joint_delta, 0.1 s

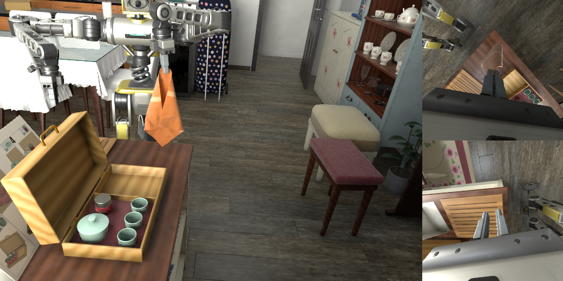R joints 108 81 -118 126 -98 76 -45, 351 -331 182, 10 0 -99, -99 0 -10, 16. L joints 112 31 -94 88 -71 103 -7, 455 142 371, -4 7 -100, 91 42 -1, 3. Torso joints 475. Base. Camera 1645 204 726, -87 10 -48, 8 100 6

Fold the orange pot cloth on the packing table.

R498500499500498498500500 L524478475441509511463503 T502 B500500500
